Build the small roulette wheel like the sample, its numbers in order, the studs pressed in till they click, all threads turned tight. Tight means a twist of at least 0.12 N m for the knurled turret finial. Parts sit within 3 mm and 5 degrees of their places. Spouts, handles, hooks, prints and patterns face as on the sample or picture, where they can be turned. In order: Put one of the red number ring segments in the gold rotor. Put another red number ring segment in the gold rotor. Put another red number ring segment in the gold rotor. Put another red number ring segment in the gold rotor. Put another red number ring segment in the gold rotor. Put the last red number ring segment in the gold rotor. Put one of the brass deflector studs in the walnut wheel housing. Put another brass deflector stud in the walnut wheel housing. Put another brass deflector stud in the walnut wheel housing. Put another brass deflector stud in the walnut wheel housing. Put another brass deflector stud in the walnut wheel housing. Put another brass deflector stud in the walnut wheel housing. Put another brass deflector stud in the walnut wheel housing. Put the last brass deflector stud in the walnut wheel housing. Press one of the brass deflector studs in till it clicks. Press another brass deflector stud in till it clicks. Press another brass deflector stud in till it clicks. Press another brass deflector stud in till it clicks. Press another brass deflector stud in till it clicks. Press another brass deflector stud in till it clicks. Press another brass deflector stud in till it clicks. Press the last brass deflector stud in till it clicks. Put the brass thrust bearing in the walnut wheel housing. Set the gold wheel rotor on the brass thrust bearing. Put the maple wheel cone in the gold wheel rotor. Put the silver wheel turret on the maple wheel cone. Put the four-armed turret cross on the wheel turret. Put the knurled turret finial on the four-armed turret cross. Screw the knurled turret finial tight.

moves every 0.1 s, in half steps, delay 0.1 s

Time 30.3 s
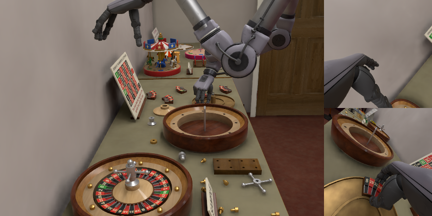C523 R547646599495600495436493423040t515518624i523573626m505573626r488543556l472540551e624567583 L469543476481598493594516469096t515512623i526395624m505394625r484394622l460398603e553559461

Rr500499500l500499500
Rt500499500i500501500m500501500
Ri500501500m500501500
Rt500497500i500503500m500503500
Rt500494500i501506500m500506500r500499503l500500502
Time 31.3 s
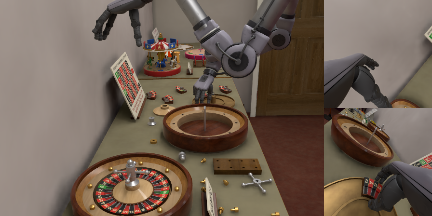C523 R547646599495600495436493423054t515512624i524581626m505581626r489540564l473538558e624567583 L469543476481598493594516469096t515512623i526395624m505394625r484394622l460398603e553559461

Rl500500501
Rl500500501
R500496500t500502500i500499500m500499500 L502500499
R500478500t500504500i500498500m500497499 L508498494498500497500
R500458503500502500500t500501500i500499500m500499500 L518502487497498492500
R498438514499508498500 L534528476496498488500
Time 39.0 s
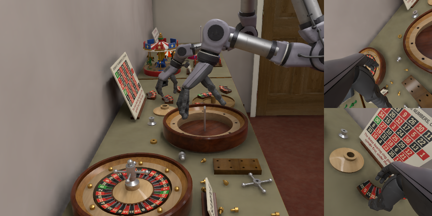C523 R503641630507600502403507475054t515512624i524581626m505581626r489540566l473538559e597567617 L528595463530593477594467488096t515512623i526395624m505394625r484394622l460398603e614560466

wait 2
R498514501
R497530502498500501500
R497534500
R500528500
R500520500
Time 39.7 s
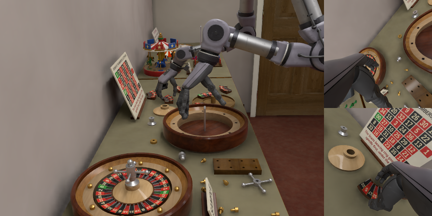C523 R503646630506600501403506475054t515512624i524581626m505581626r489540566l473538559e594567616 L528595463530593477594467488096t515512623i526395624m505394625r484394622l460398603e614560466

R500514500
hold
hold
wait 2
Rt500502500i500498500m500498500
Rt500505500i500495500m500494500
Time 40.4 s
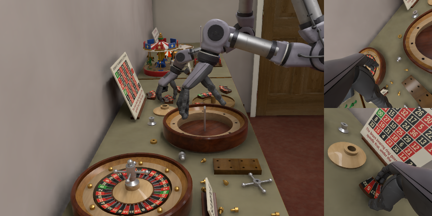C523 R503649630506600501403506475053t515512624i524581626m505581626r489540566l473538559e593567616 L528595463530593477594467488096t515512623i526395624m505394625r484394622l460398603e614560466

Rt500505500
Rt500505500i500495500m500494500
Rt500504500i499494500m500494500
Rt500499500i499494500m500499500
Rt500501500i500499500m500498499
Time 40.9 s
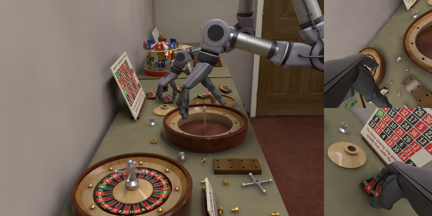C523 R503649630506600501403506475043t515516625i523574626m505574626r489540566l473538559e594567616 L528595463530593477594467488096t515512623i526395624m505394625r484394622l460398603e614560466

Rt501508499i500498499m500497498r500500499l500500499
Rt501515498i500496499m500494498r500500497l500500497
Rt501517497i500493498m500493498
Rt501515497r500500497
Rt501515497i499492498m500491498r500500497l500500498
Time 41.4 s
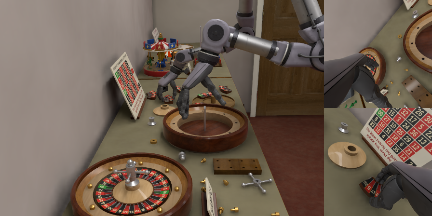C523 R503649630506600501403506475041t515518624i523574625m505574625r489540563l473538556e594567616 L528595463530593477594467488096t515512623i526395624m505394625r484394622l460398603e614560466

Ri499492499l500500498
Rr500500497l500500498
Rm500492498l500501498
R500496500r500501497l500501498
R500480500
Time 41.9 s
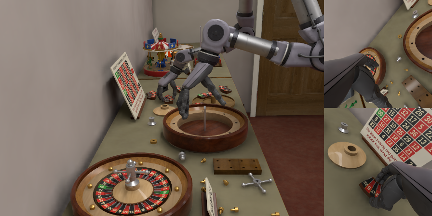C523 R503648630506600501403506475041t515517624i523573625m505573625r489541559l473538553e594567616 L528595463530593477594467488096t515512623i526395624m505394625r484394622l460398603e614560466

R500460500500498500500r500501498l500501498
R502434503500494500500
R505418507500488497500
R510426515500478497500r500501499l500501499
R515444519500468497500
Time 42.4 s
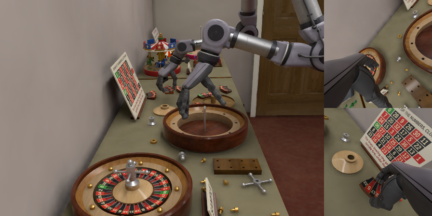C523 R504632632507600503406507466041t515517624i523573625m505574625r488542557l472540551e599565622 L528595463530593477594467488096t515512623i526395624m505394625r484394622l460398603e614560466

R522464521500464497500
R522476521499464496500
R520484522501464494500
R519488523502464496500
R518494519500468497500
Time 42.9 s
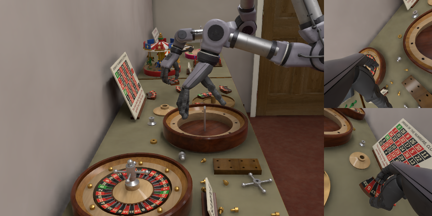C523 R510625638509599507423511437041t515517624i523573625m505574625r488542556l472540551e600559636 L528595463530593477594467488096t515512623i526395624m505394625r484394622l460398603e614560466

R515498514500474497500
R510498510500480497500
R506500508499486498500
R503500505499492498500
R502500503500496500500
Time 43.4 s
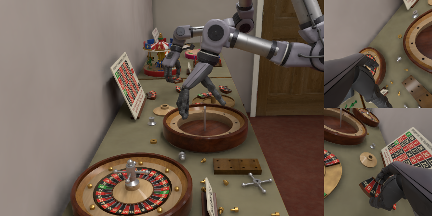C523 R512625641509599508435512425041t515517624i523573625m505574625r488542556l472540551e599557641 L528595463530593477594467488096t515512623i526395624m505394625r484394622l460398603e614560466

R502500499500498500500
hold
hold
hold
B497503496
B488509487
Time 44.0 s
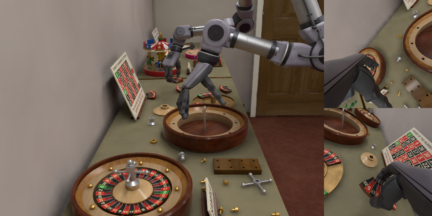C523 R513625641509599508435512425041t515517624i523573625m505574625r488542556l472540551e599557640 L528595463530593477594467488096t515512623i526395624m505394625r484394622l460398603e614560465

B477519473
B466528460
B458534451
B455537447
B456537448
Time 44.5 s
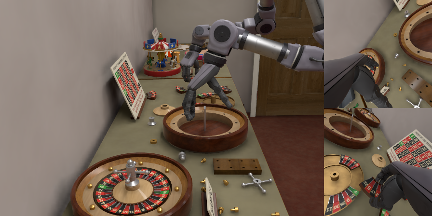C523 R545625635510599507425512435041t515517624i523573625m505573625r488542556l472540551e630557622 L534595457526592473591467475096t515512623i526395624m505394625r484394622l460398603e619560447

B460533453
B467527461
B478517474
B491507488
hold
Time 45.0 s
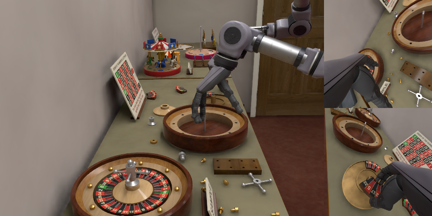C523 R570625626511599505417512445041t515517624i523573625m505573625r488542556l472540551e653557603 L538595451523592470587467464096t515512623i526395624m505394625r484394622l460398603e621560431

hold
hold
hold
R500500500
hold
hold
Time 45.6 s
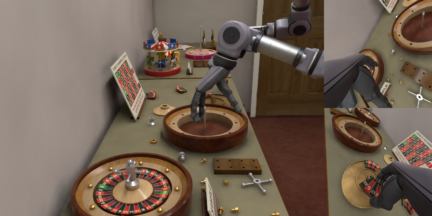C523 R569625627511599506418512445041t515517624i523573625m505574625r488542556l472540551e652557604 L537595452523593470587467464096t515512623i526395624m505394625r484394622l460398603e621560431

R504504502498492501500
R508512504498484504500
R513522508499476506500
R516532509499470506500
R514546510498472504500
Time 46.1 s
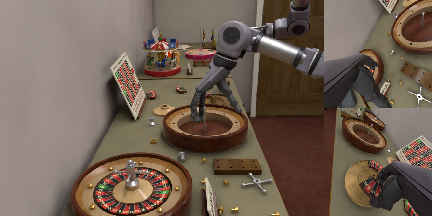C523 R572630628507600506427509432041t515517624i523573625m505574625r488542556l472540551e651557606 L537595452523593470587467464096t515512623i526395624m505394625r484394622l460398603e621560431

R510554508497478502500
R504548502498488501500
R502536499
R500526500
R500516500
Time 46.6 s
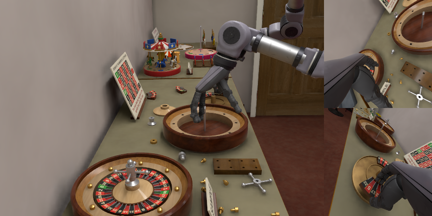C523 R573641629505600505435507424041t515517624i523573625m505574625r488542556l472540551e643559604 L537595452523593470587467464096t515512623i526395624m505394625r484394622l460398603e621560431

hold
R501502502
hold
hold
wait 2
R502500499500504503500
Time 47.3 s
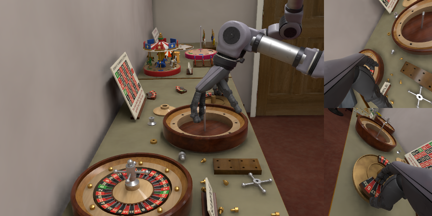C523 R573642629505600505435507424041t515517624i523573625m505574625r488542556l472540551e643560603 L537595452523593470587467464096t515512623i526395624m505394625r484394622l460398603e621560431

R503502498500506503500
R503508498500506503500
R499512498
R498514501500498500500
R498512501
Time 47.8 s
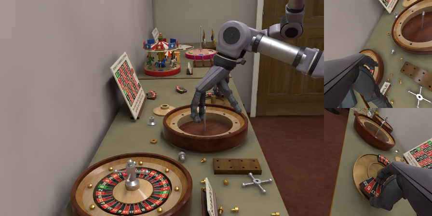C523 R573644629503600505433506426041t515517624i523573625m505574625r488542556l472540551e643560603 L537595452523593470587467464096t515512623i526395624m505394625r484394622l460398603e621560431

R500510503500496500500
R500508503500496500500
hold
hold
hold
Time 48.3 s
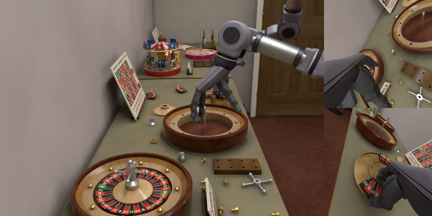C523 R573646629503600505434506425041t515517624i523573625m505573625r488542556l472540551e641560603 L537595452523593470587467464096t515512623i526395624m505394625r484394622l460398603e621560431

Rt502512498i500494499m500494499
Rt500504500i500498500m500498500
R500502500t500499500i500501500m500501500
hold
Ri500501500m500501500
Rt500499500i500502500m500501500
Rt500498500i500504500m500503500
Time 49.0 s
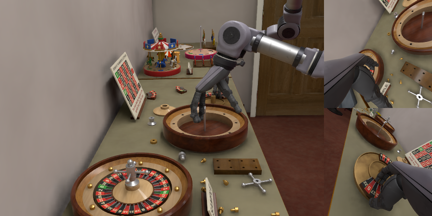C523 R573646629503600505434506425044t515515624i523574625m505575625r488542556l472540551e641560603 L537595452523593470587467464096t515512623i526395624m505394625r484394622l460398603e621560431

Rt500495500i501508500m500507500r500499503l500499502
Rt500497500i501508500m500508500r500499505l500499504
R500500500t500499500m500507500r500499505l500499504
Ri500501500r500499506l500499505
Ri500498500m500499500r500499505l500499504
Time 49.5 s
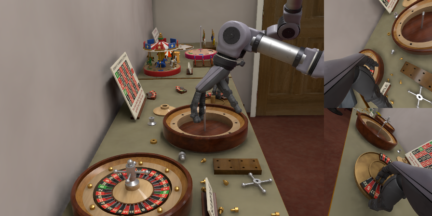C523 R573646629503600505434506425056t514512624i524583625m505583625r488541561l473539555e641560603 L537595452523593470587467464096t515512623i526395624m505394625r484394622l460398603e621560431

Rl500499504
Rm500497500
Rt500501500r500500501
R500498500t501500500i500501500m500501500
R500480500m500501500
R502462503500502500500
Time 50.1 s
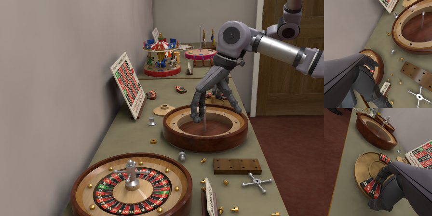C523 R573645629503600505434506425054t515512624i524581625m505582625r489540566l473538559e642560603 L537595452523593470587467464096t515512623i526395624m505394625r484394622l460398603e621560431

R507462520500514503500
R512474538496526505500
R517486552496534508500
R520494560496538508500
R522498563496538508500
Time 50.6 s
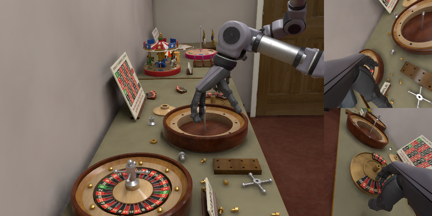C523 R575638638500600503421502439055t515512624i524582625m505582625r489540566l473538559e651554611 L537595452523593470587467464096t515512623i526395624m505394625r484394622l460398603e621560431

R522498563496536508500
R521500561496536508500
R521502561496536508500
R518504553496532508500
R515504546496528505500
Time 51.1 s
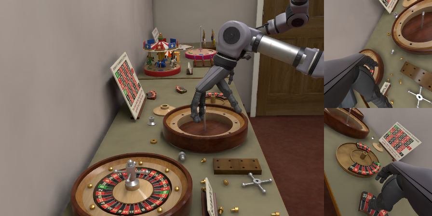C523 R581638654493600499405493469055t515512624i524582625m505582625r489540566l473538559e654548618 L537595452523593470587467464096t515512623i526395624m505394625r484394622l460398603e621560431

R510506532498522504500
R507506520500514503500
R504508509500508503500
R501508504500506500500
hold
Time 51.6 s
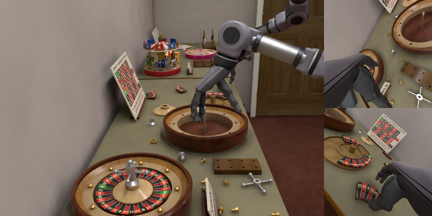C523 R583640660490599498402490484055t515512624i524582625m505582625r489540566l473538559e654547618 L537595452523593470587467464096t515512623i526395624m505394625r484394622l460398603e621560431

R500502500500500500500
hold
hold
hold
R500516500500498500500
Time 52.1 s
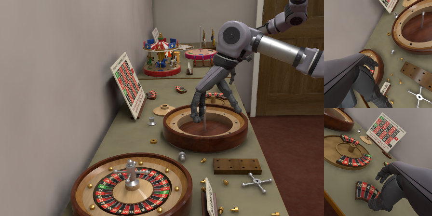C523 R583640661490599498402490484055t515512624i524582625m505582625r489540566l473538559e654547618 L537595452523593470587467464096t515512623i526395624m505394625r484394622l460398603e621560431

R500530500500496500500
R496534498
R497528500
R500522500
R502514499
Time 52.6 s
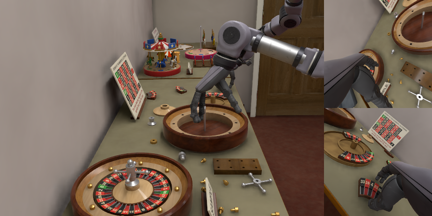C523 R582647660490599498402490483055t515512624i524582625m505582625r489540566l473538559e645550617 L537595452523593470587467464096t515512623i526395624m505394625r484394622l460398603e621560431

R500506500
hold
Rt499500500
hold
Rt499502500i500498500m500498500
Rt500505500i500495500m500495500
Rm500495500
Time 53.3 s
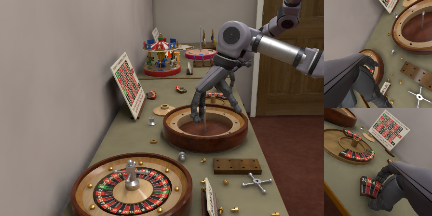C523 R582648660490599498402490483053t515513624i524581625m505581625r489540566l473538559e644551617 L537595452523593470587467464096t515512623i526395624m505394625r484394622l460398603e621560431

Rt500505500i500495500m500495500
Rt500504500i500495500m500495500
Rt500504500i500495500m500495500
Rt501500500i500499500m500499500
Rt501506499i500498500m500498499r500500499
